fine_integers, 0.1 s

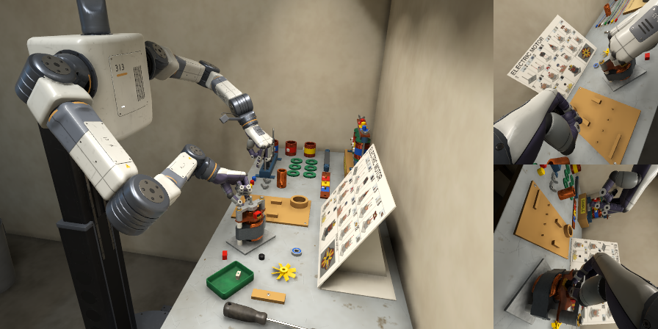R 442 38 120, 56 -28 -78, 54 84 8, 0, tips 15 37 124, 16 57 125, 6 45 63, -10 43 56, -22 41 51. L 440 250 168, -2 1 -100, -87 50 2, 0, tips 21 -44 81, 18 -47 124, 6 -44 75, -10 -40 66, -22 -39 59. Base. Camera 668 -846 644, -22 89 -39, 97 24 -1
44248,3844,11975,7284,23645,-1448,0,1497,3741,12423,1596,5670,12531,635,4544,6297,-1036,4301,5616,-2196,4136,5114,43960,24971,16756,15625,-27106,-245,0,2111,-4364,8070,1753,-4724,12438,606,-4379,7461,-1026,-4045,6597,-2234,-3855,5940,0,0,0

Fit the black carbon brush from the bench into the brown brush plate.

44283,3824,11981,6227,23834,-713,0,1597,5141,11923,1886,3997,11877,631,4541,6282,-1071,4251,5578,-2152,4135,5108,44084,25004,16707,15620,-27095,-252,0,2138,-4413,8068,1751,-4741,12450,605,-4361,7494,-1027,-4047,6589,-2205,-3887,5951,-1,3,3
